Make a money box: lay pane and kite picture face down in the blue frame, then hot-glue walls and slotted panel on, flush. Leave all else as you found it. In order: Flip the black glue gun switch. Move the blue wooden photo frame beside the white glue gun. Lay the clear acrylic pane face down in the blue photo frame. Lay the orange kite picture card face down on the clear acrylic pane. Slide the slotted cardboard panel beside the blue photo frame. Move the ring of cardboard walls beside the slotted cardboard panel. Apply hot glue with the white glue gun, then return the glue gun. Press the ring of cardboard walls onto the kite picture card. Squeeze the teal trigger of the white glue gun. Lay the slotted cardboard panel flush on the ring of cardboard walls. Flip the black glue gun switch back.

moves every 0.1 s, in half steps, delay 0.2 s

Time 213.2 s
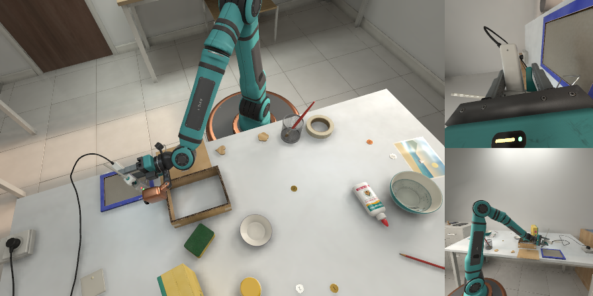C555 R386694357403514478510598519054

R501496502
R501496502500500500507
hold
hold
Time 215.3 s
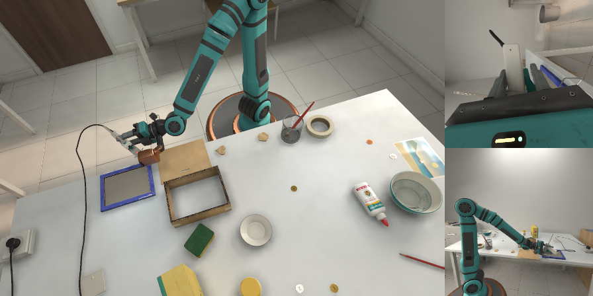C555 R374694395404514478509598519047

R504496498500500500507
R501496502500500500507
R502498504500502500507
R502498504500502500507
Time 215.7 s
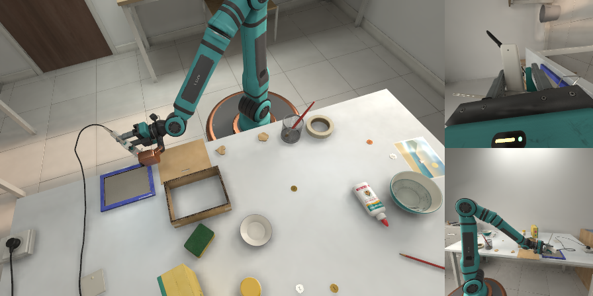C555 R375694394404514477509598519053

R503496501500500500507
R501496502
R501496502498500501507
hold
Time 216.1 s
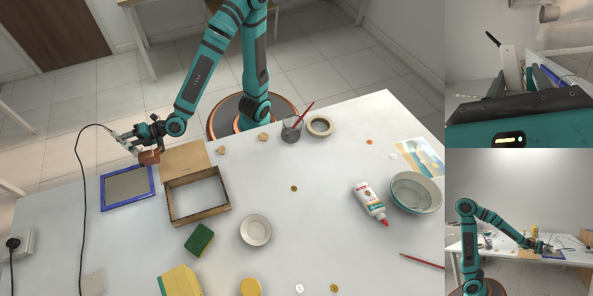C555 R375694394403514478510598519054

hold
R483496497500500500490
R458496492
R424496482
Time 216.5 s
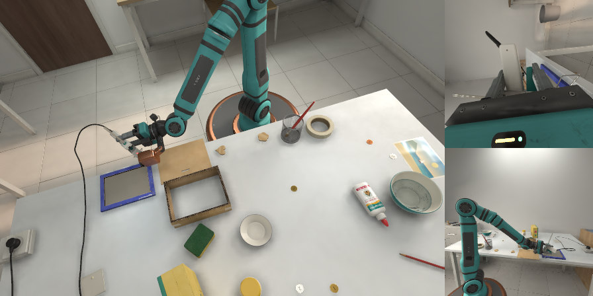C555 R375694394403514478509598519054

R400496475501500502490
R386496471501500502490
R381496468498500501490
R380494467498500501490
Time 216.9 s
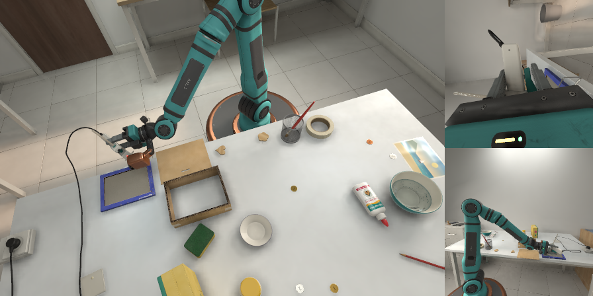C555 R359694390403514478510598519049

R380494466498500501490
R386494466
R400494470
R435494482
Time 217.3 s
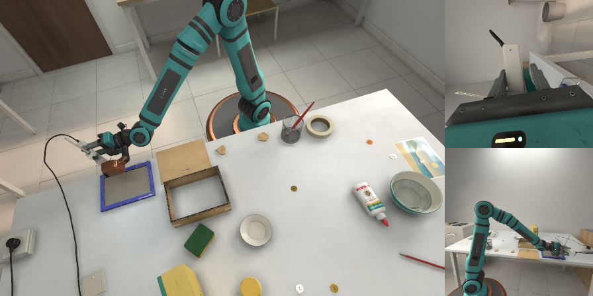C555 R336694384403514478510598519047

hold
hold
hold
hold
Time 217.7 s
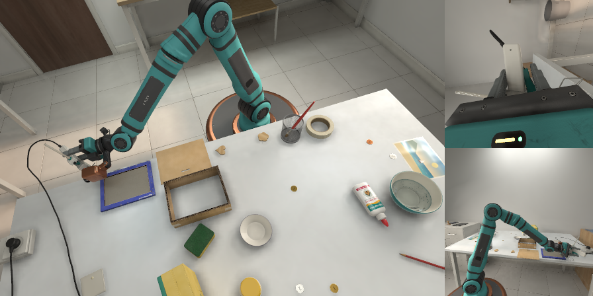C555 R325694380403513478509598519047

R504498498500500500507
R505498497
hold
R503496501500500500507
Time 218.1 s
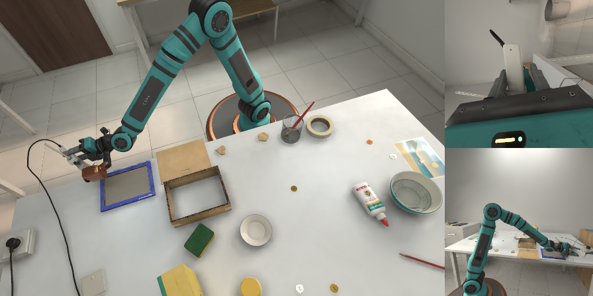C555 R325694380403513478509598519050

hold
R503496501500500500507
R503496501
R503496501500500500507
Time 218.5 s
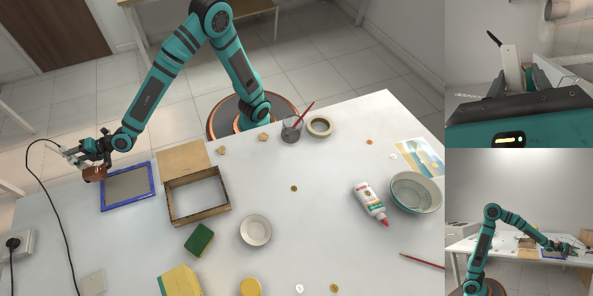C555 R325694380403514478510598519053

R501496502
R501496502498500501507
hold
R501496502500500500507
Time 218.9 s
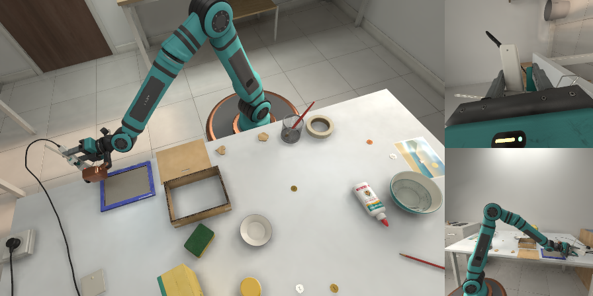C555 R325694380403514478510598519054

hold
hold
R508496485499500503490
R514496466
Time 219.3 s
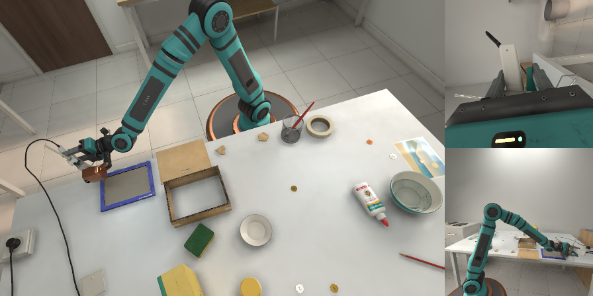C555 R325694380404514478510598519054

R521496438500500500490
R525494420500502500490
R529494407500500500490
R530496406500500500490
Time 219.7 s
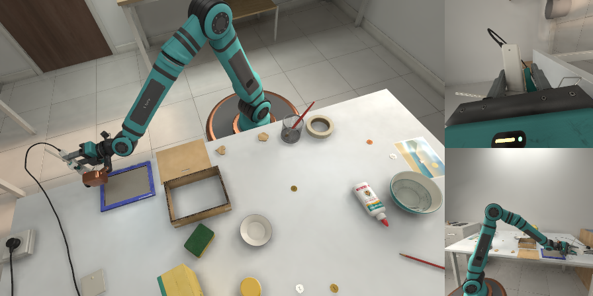C555 R327694374403513478509598519050

R529496408500500500490
R528496417
R520496446
R509494478
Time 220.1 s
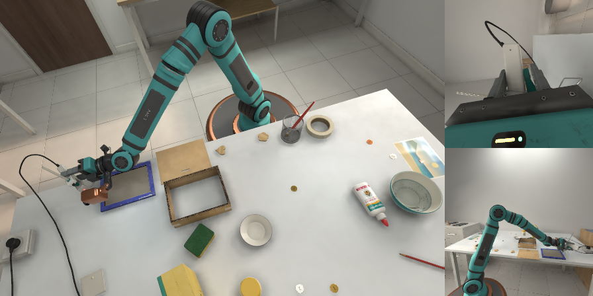C555 R333694353403514478510598519048

R502494499
hold
hold
hold
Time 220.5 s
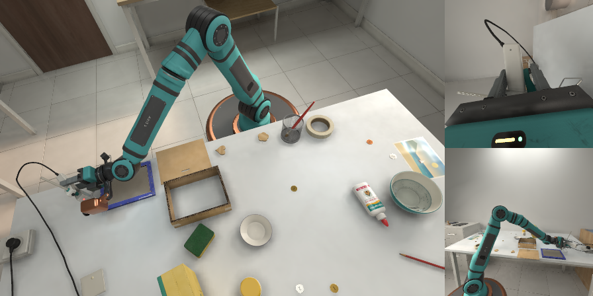C555 R334694348403514478509598519047

R505470496498500501500
R506452486495502498500
R517462461479510493500
R526498434460518485500
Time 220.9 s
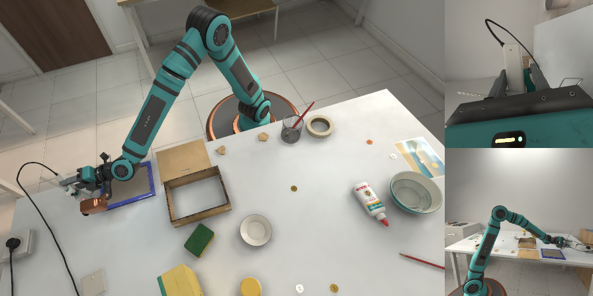C555 R335690347403514478510598518047

R537534404442528478500
R543548388431534472500
R549554381428538468500
R548554382432538467500
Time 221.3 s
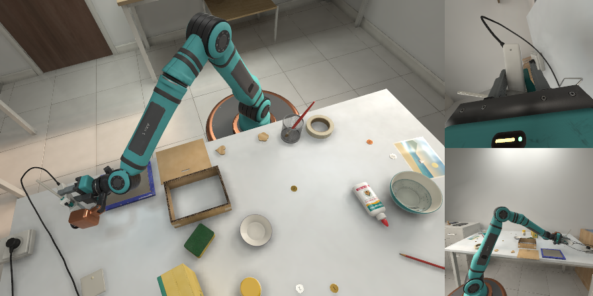C555 R341694331403521489523596482047

R545554396442534469500
R538554417455526474500
R522556451472516484500
R511550479
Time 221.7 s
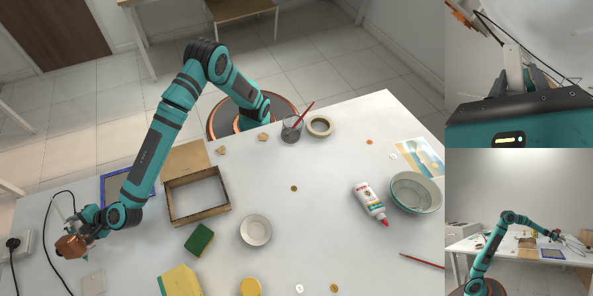C555 R349705311408539499532575441047

R503532499
R501512503
R501498503498500499500
hold
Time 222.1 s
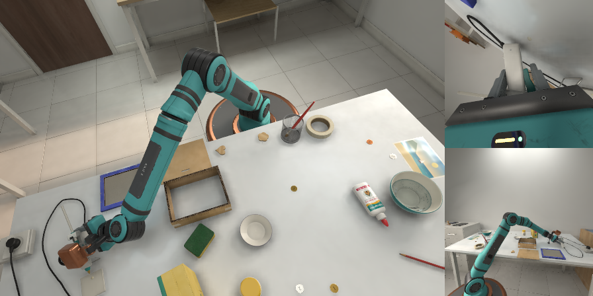C555 R350712308409541500532570437047

hold
R502498501500500500526
R504498500
R509496500
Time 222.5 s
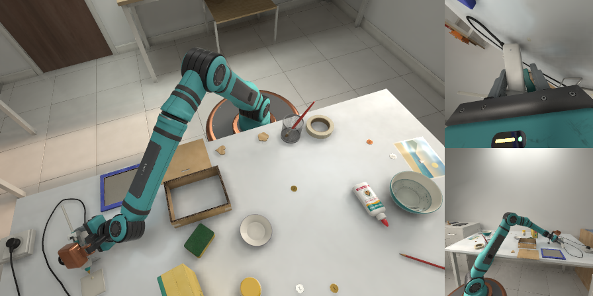C555 R350712308409542500532570436065

R515492501
R535480502
R560470506498502499500
R600452524496510491500
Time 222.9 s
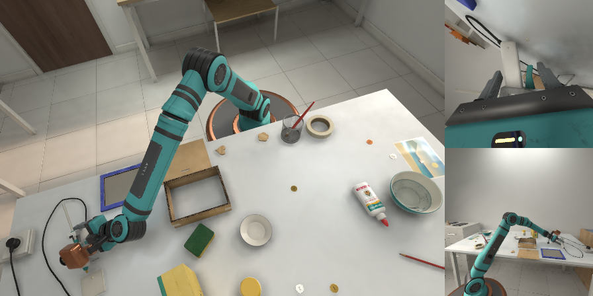C555 R353712308409542500533570436073

R631440551491518478488
R654440585486530462500
R661448608483538449476
R667460619480540440500
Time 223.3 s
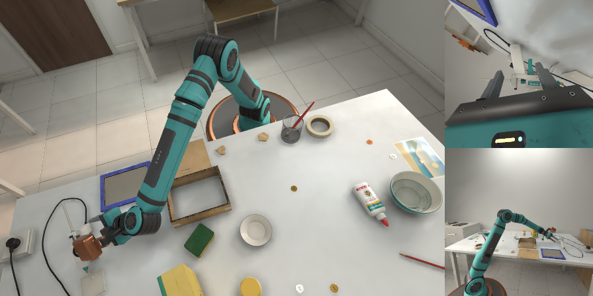C555 R375702316415553506534562429061

R671468621479538435488
R675474620478536431500
R677478617475532429500
R676486615475528428500
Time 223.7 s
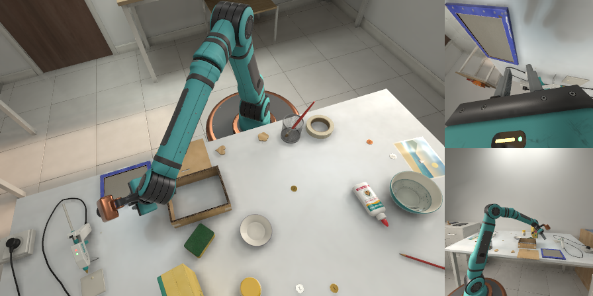C555 R407696338445582514534538414031

R670490609474522428500
R644496590477516439500
R610500567483512452500
R563502538490506472500
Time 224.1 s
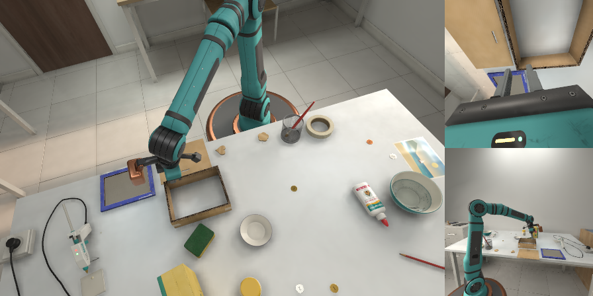C555 R438695358487599504531508405031

R526500517
hold
R501498502499502498500
hold
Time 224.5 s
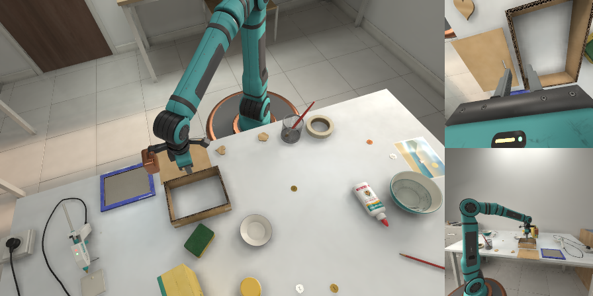C555 R446695363499600500529500404031

hold
hold
R502516501
R502536501500500500495
R502558501
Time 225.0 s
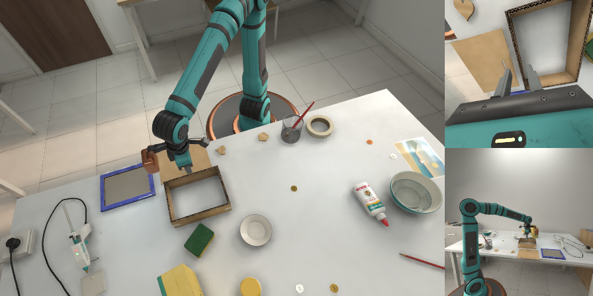C555 R446695363500600500528500404031

R502568501499500502493
R500568500
R501558502
R501534502500500500500
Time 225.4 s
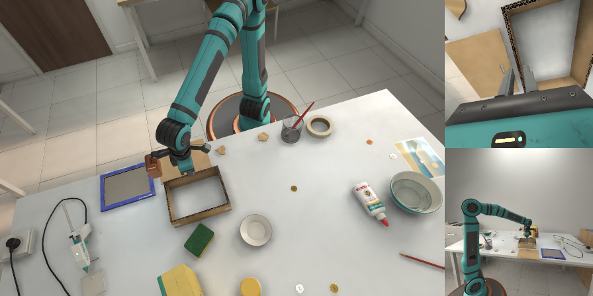C555 R446707363500600500528500404020

R501512502500500500486
hold
hold
hold
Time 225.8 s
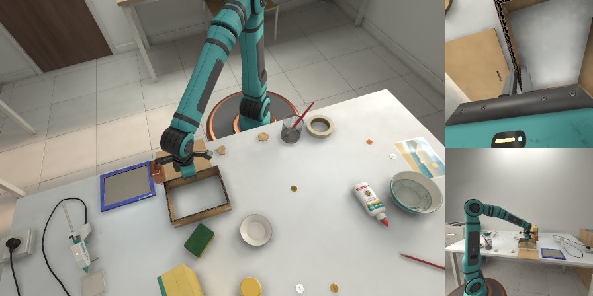C555 R445713363500600500528500404006

R499494502
R493474504
R475454507
R428446518
R379452529
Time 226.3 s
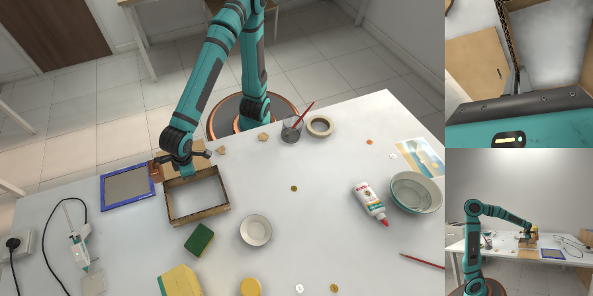C555 R443709363500600500528500404006

R343464537
R329476541
R325486542
R325492542
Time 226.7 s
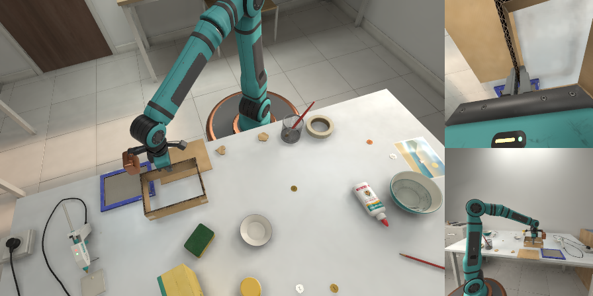C555 R417702369500600500528500404006

R327500541
R336508539501498502500
R365516535
R400518527
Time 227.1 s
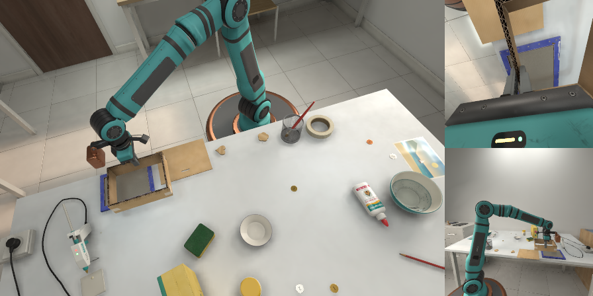C555 R384702376500600500529500404006

R445512515
hold
R498498501
R501496502
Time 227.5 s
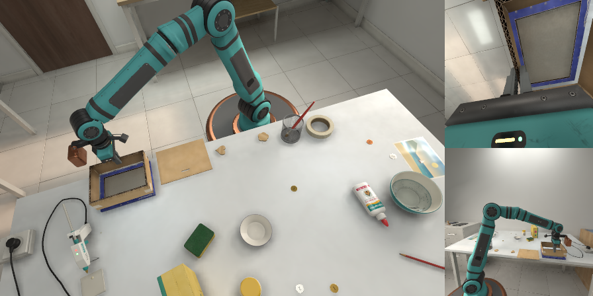C555 R371705380500600500529500404006

hold
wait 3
R502498501498500499500
hold
hold
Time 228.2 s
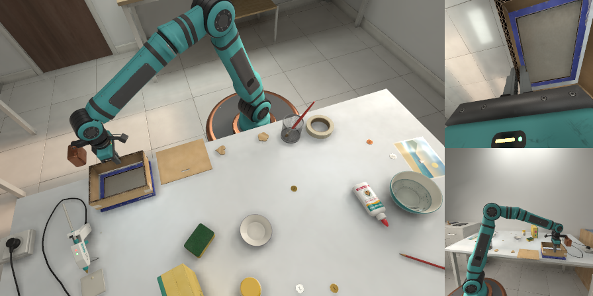C555 R371705380500600500529500404006

R501496502
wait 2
R501512502
R503526503
R503532503
R501524502
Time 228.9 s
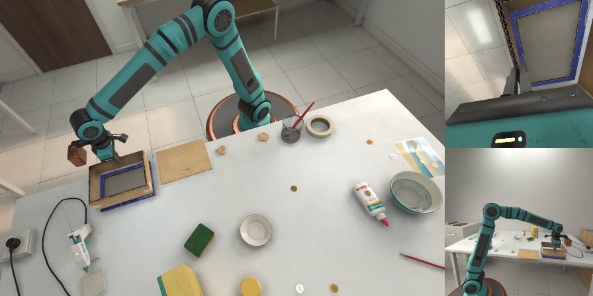C555 R371707380500600500529500404006

hold
R501504502
hold
hold
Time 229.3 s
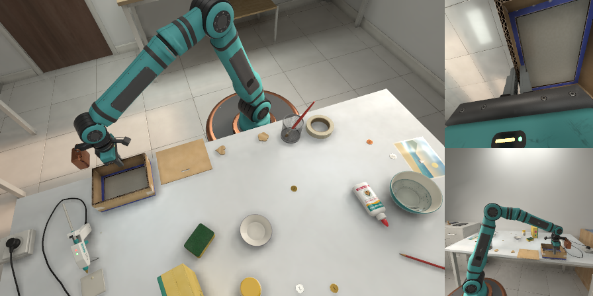C555 R371710380500600500529500404006

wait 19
R501496502
hold
hold
hold
R502498501500500500526
hold
hold
R501496502
R501490502
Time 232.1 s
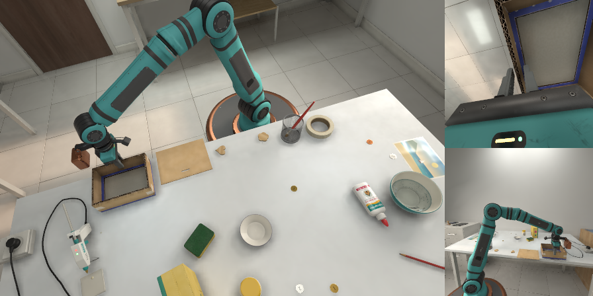C555 R371710380500600500529500404032

R501476502
R502460494503500503500
R503444476509496511500
R506438447518492522507
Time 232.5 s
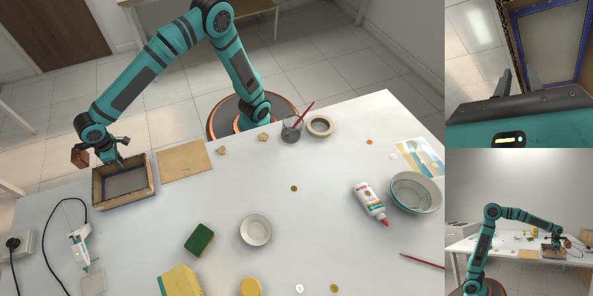C555 R371708380500600500529500404032

R508442414527488536500
R509452389531484546512
R508460374532480553500
R507464370527476559512
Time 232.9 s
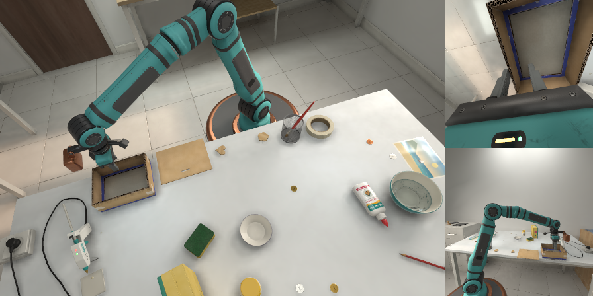C555 R372698368483598512533517407049

R508468368522472560500
R509472364517468561503
R508476360511464561500
R509482362508460558500
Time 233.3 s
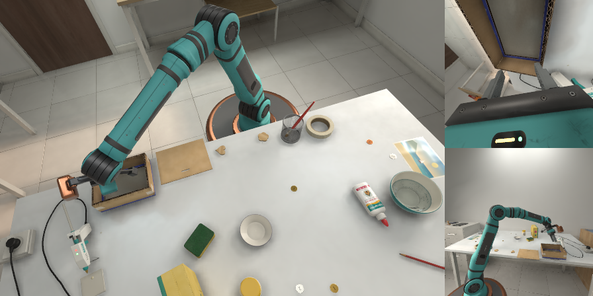C555 R373691343446581523535546418066

R510490373503460552500
R511498393500464544500
R508502418497472534500
R507502444498480523500
